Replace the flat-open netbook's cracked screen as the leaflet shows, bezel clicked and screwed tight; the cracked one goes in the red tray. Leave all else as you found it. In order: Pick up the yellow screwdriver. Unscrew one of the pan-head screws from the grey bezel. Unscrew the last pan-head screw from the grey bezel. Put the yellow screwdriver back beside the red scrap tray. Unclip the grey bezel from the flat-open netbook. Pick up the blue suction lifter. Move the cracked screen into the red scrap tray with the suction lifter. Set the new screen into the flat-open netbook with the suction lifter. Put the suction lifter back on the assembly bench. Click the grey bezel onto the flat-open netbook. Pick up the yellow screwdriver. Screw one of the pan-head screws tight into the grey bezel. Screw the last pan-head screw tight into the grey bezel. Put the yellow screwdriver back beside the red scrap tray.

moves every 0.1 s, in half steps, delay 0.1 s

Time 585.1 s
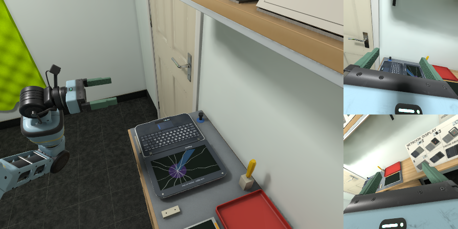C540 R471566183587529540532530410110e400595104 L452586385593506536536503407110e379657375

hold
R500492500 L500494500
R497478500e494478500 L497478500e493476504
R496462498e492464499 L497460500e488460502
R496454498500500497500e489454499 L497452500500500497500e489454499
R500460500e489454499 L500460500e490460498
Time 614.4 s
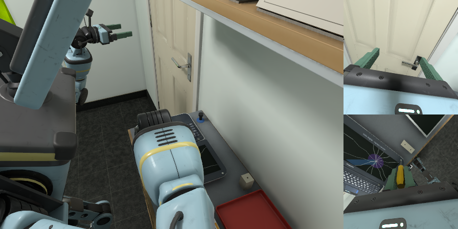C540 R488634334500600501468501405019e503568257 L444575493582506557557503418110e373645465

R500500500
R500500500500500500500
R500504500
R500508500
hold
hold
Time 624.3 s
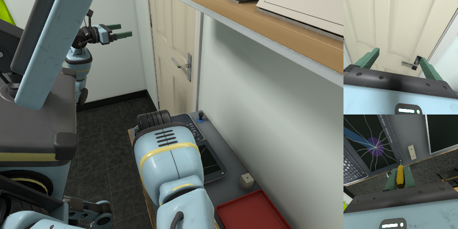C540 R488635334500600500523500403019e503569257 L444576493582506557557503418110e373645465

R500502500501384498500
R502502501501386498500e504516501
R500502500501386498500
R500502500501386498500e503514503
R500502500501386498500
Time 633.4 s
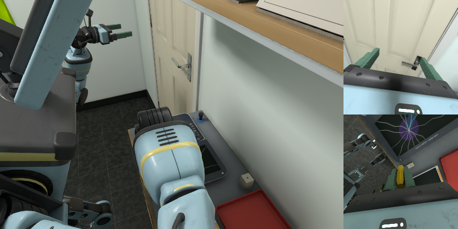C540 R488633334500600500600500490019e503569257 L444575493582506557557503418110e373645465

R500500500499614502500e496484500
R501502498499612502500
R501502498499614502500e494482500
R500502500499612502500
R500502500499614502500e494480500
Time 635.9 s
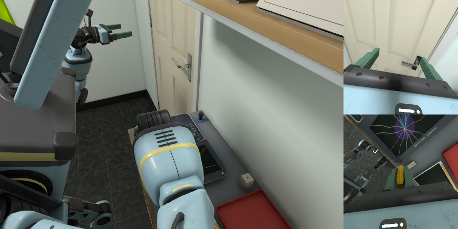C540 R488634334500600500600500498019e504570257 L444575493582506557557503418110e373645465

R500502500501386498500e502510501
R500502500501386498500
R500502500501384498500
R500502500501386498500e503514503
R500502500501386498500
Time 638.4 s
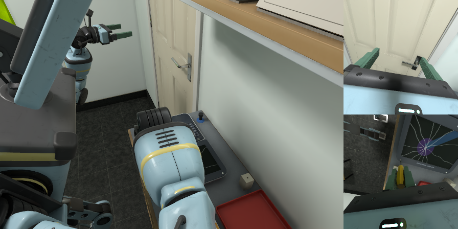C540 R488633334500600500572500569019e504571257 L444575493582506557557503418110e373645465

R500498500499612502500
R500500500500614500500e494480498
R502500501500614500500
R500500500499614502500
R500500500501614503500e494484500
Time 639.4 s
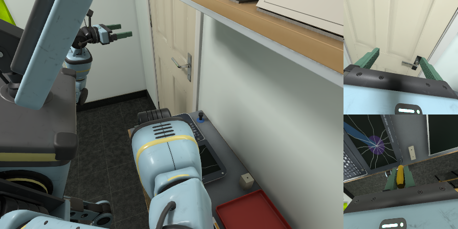C540 R488633333500600500518500402019e501562258 L444575493582506557557503418110e373645465

R498502499500566500500
hold
hold
R502500501500500500500
hold
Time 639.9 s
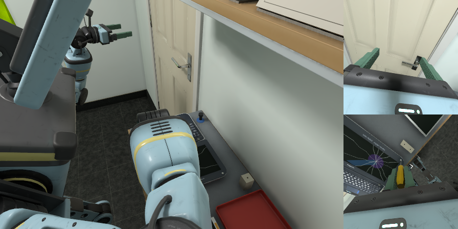C540 R488634333500600500468500405019e500560258 L444575493582506557557503418110e373645465

R500504500
R500508500
hold
hold
hold
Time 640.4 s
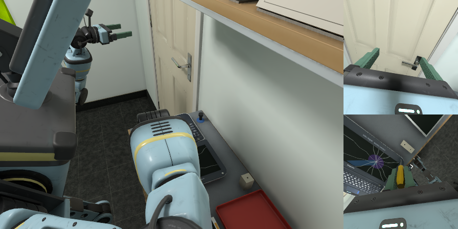C540 R488634334501600500467500405019e500560259 L444575493582506557557503418110e373645465

R499502497
R499498497
hold
hold
R500498500
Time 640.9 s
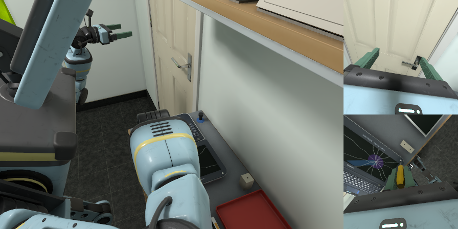C540 R488634333500600500467500405019e500560258 L444575493582506557557503418110e373645465

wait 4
R500502500
R500504500
R500508500
hold
hold
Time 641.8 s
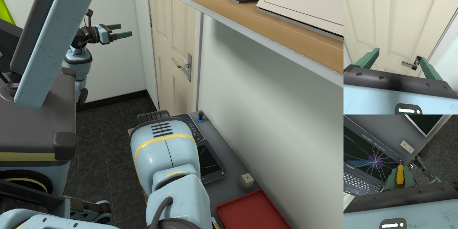C540 R488634333500600500468500405019e500560258 L444575493582506557557503418110e373645465

R500502500500452500500
R500502500500404500500e505514498
R502502501500388500500
R500502500501386498500
R500502500501384498500e506516496
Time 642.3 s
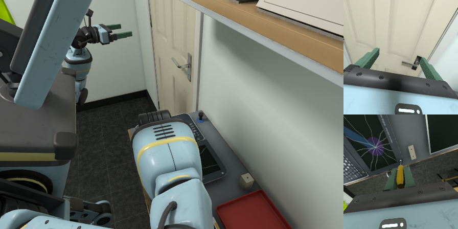C540 R488634334500600500534500406019e501563258 L444575493582506557557503418110e373645465

R500502500501384498500
R500502500499386497500
R500502500499386497500e506514502
R500502500501386498500
R501502498501386498500e503512499
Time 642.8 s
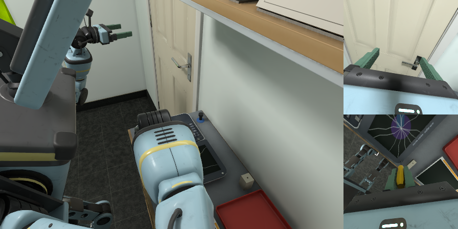C540 R488634334500600500599500487019e503567258 L444575493582506557557503418110e373645465

R501502498501386498500
R500502500501386498500
R500502500499386497500e504510500
R500502500499386497500
R501502498499384497500
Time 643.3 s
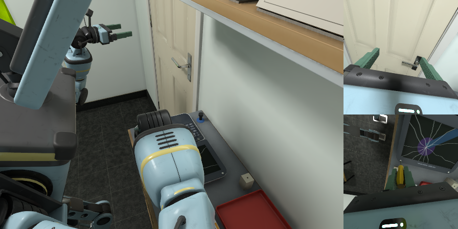C540 R488634334500600500566500575019e504571257 L444575493582506557557503418110e373645465

R501502498501386498500e502512501
R501502498501386498500
R501502498499386497500
R501502498499384497500e502508501
R501502498499386497500
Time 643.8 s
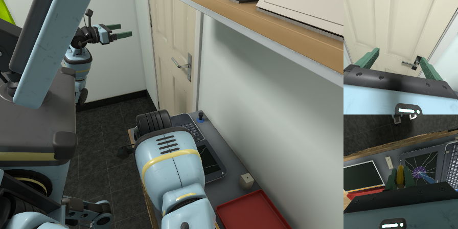C540 R488634334500600501454500589019e505575257 L444575493582506557557503418110e373645465

R501502498499386497500
R501502498498394499500e504510501
R501494498500438500500
R501488498500494500500
R500490500498550499500
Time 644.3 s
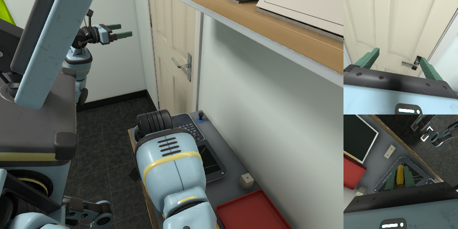C540 R488634333500600501404499527019e505577257 L444576493582506557557503418110e373645465

R499496502497592501500e499484504
R499498502499610502500
R499498502501612503500
R500500500501612503500e496488500
R500500500499612502500
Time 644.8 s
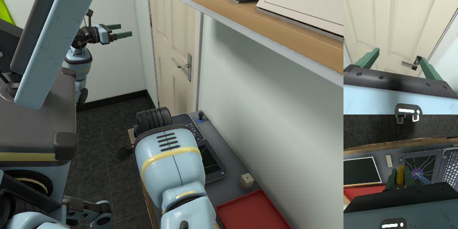C540 R488632333500600500462500593019e505574257 L444575493582506557557503418110e373645465

R499500502500614500500e496484505
R501500503500614500500
R502498501499614502500e496482500
R502498501501612503500
R500500500499612502500e496484500
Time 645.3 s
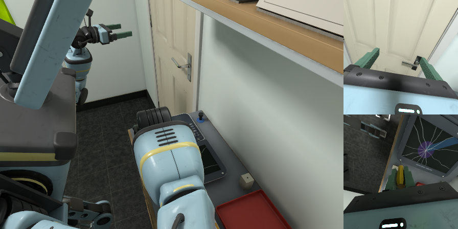C540 R488632334500600500564500577019e503570257 L444575493582506557557503418110e373645465

R500502500499614502500
R500500500499612502500e494480500
R501500498499612502500
R502498501500614500500
R500500500500614500500e495484502
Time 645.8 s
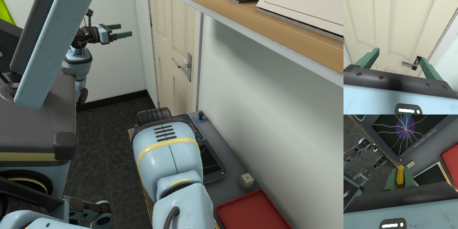C540 R488633334500600500598500480019e502565257 L444575493582506557557503418110e373645465

R500500500499612502500
R500502500499614502500e494482504
R500502500499614502500
R498502499499612502500e493480502
R501502498499612502500
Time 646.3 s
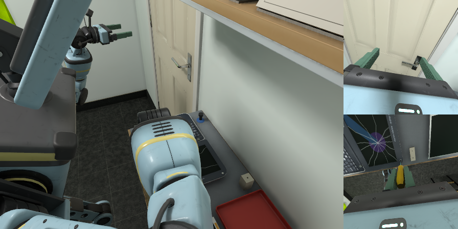C540 R488633334500600500528500404019e501561258 L444575493582506557557503418110e373645465

R500502500499606502500
R500502500500564500500e495488502
R500500500500524500500
hold
hold
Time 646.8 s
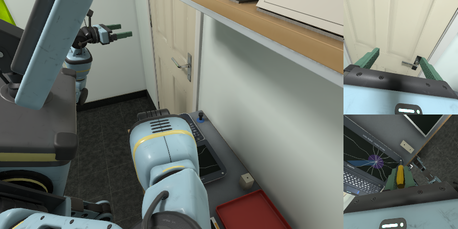C540 R488633333500600500467500405019e499558259 L444576493582506557557503418110e373645465

R500506500
R500510500
hold
hold
R500502500500452500500
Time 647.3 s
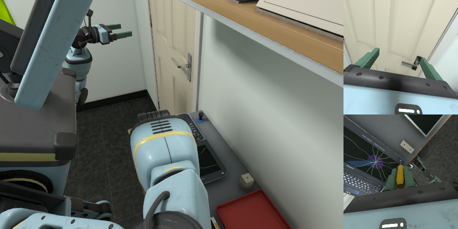C540 R488634333500600500467500406019e499558259 L444575493582506557557503418110e373645465

R500502500501404498500e506514496
R500502500501390498500
R500502500501388498500
R502502501501388498500e507518494
R500502500501388498500
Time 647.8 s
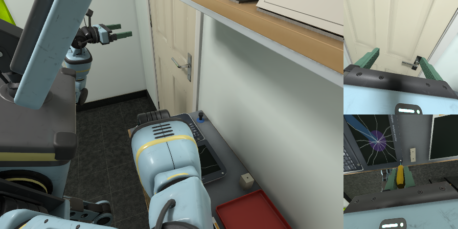C540 R488634334500600500552500415019e501562258 L444575493582506557557503418110e373645465

R500502500501388498500e505516498
R500502500501388498500
R500502500501388498500e504516500
R500502500501388498500
R500502500501386498500e504514500
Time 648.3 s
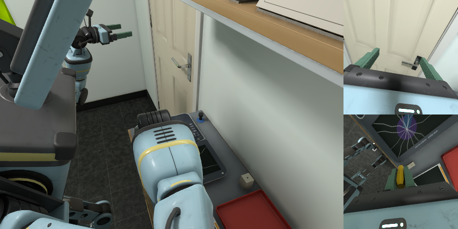C540 R488634334500600500600500505019e502566258 L444576493582506557557503418110e373645465

R500502500501388498500
R500502500501388498500
R500502500501388498500e504516501
R501502498501386498500
R501502498501388498500e502512501
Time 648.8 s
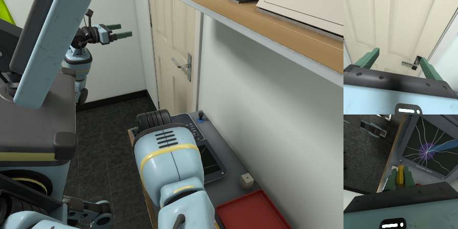C540 R488634334500600500543500590019e504570257 L444576493582506557557503418110e373645465

R501502498499388497500
R501502498499388497500e504512501
R501502498501388498500
R501502498501388498500e501510503
R501502498499388497500
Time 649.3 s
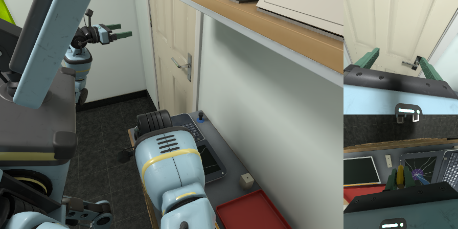C540 R488634333500600501442499581019e504574257 L444575493582506557557503418110e373645465

R500502500499396497500
R501502498498434499500
Re502500501
R501502498500498500500
hold
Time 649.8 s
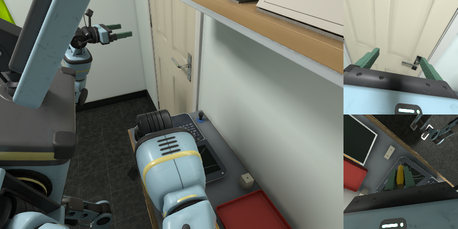C540 R488634333500600500406500533019e505576257 L444575493582506557557503418110e373645465

hold
R500492500498506499500
R502482501498518499500
R509480503500554500500e496482499
R520482509501592503500e495476502
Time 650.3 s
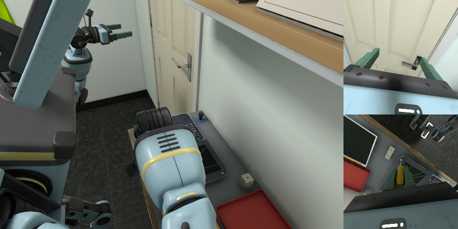C540 R488632333500600500408500539019e505575257 L444575493582506557557503418110e373645465

R527486512499608502500e498480506
R533488514499610502500e498482510
R539494515499612502500e500486513
R543494516500610500500e500488511
R544496518500610500500e501490513
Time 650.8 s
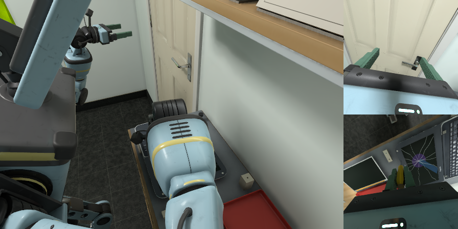C540 R497629337500600500491500600019e504570259 L444575493582506557557503418110e373645465

R546496519502612501500e500486517
R549498518502610501500e500486517
R551502519500610500500e503492520
R553504519499612502500e504492525
R553502519499612502500e503490527
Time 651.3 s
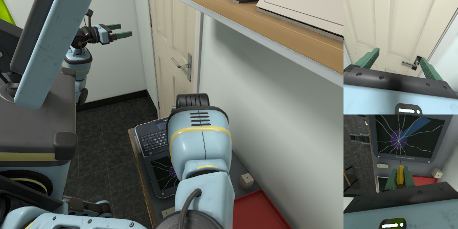C540 R509629342500600500576500565019e505567264 L444575493582506557557503418110e373645465

R553502519500612500500e503492527
R551506519500612500500e503494527
R549506516502610501500e502492529
R547504517500610500500
R543504516500610500500
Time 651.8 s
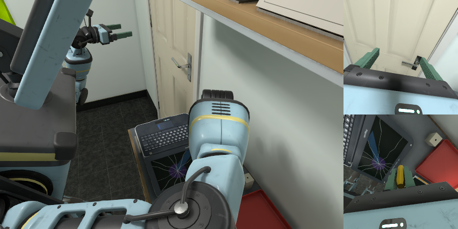C540 R523630347500600500594500465019e505565271 L444575493582506557557503418110e373645465

R541506515500612500500
R536506511501610503500e500492528
R533504510501612503500
R526502510500610500500
R521504508499610502500
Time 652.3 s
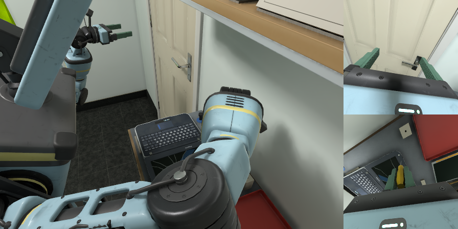C540 R535631351500600501504501400019e506563279 L444575493582506557557503418110e373645465

R513504505499610502500
R508502503499604502500e493482514
R504500501500566500500
hold
R500500500500502500500
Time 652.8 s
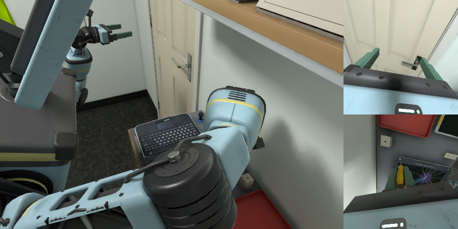C540 R537632352500600500431500428019e504560283 L444576493582506557557503418110e373645465

hold
hold
R499498502500500500500
hold
R500500500
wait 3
R503504499500526500500
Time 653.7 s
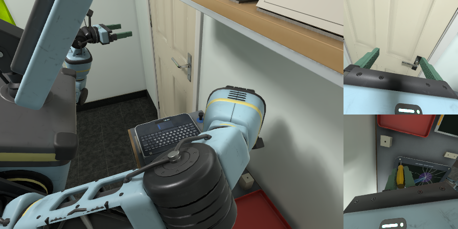C540 R537632352500600500430500429019e504560283 L444575493582506557557503418110e373645465

R507510498499550502500
R504510500501558503500
R500508500500552500500
R500502500500532500500
R500500500
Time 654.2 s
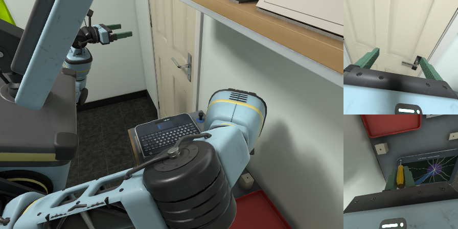C540 R538634352500600500408500461019e504560284 L444575493582506557557503418110e373645465

R501502498500502500500
hold
hold
R500504500
R500508500
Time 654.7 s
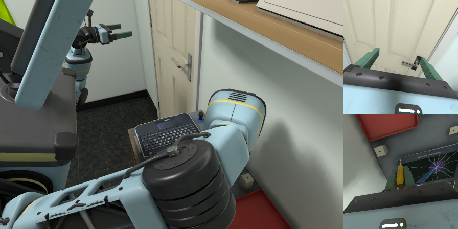C540 R538634352500600500406500466019e504559284 L444575493582506557557503418110e373645465

hold
hold
R500502500500454500500
R500502500498408499500
R500502500499392497500e507516494
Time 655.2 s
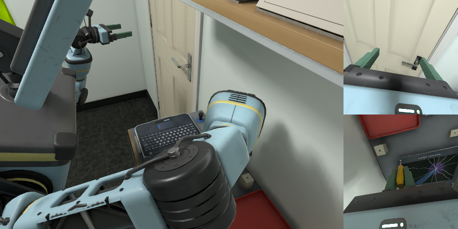C540 R538635352500600500412500453019e505561284 L444575493582506557557503418110e373645465

R501502498501390498500
R503502499501390498500
R502502501498390499500
R502502501499392497500e504510501
R500502500499392497500
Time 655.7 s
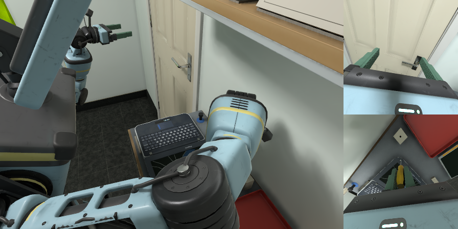C540 R538635352500600500495500400019e507566282 L444575493582506557557503418110e373645465

R501502498499390497500
R501502498501390498500
R501502498501392498500
R500502500499392497500
R500502500499392497500e502508501
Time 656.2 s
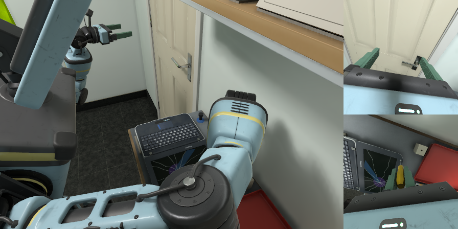C540 R538635353500600501584501445019e508570281 L444575493582506557557503418110e373645465

R500502500499390497500
R501502498499390497500
R501502498499392497500
R501502498499390497500e501508496
R501502498499390497500
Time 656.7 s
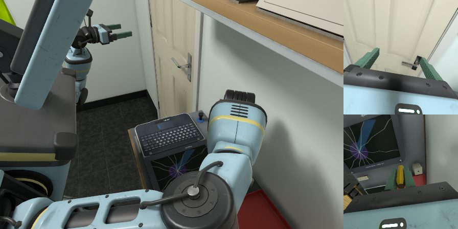C540 R538635353500600500594500535019e509573280 L444575493582506557557503418110e373645465

R501502498499390497500
R501502498499392497500
R501502498499392497500e502506501
R501502498499392497500
R501502498499392497500
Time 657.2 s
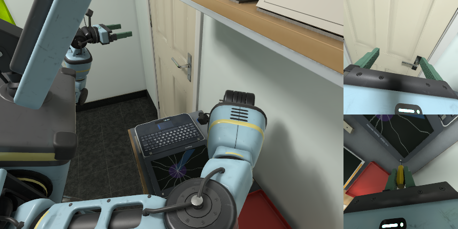C540 R538635353500600501516499599019e509576279 L444575493582506557557503418110e373645465

R501502498498400499500
R501502498498438499500
R501502498498478499500
hold
hold
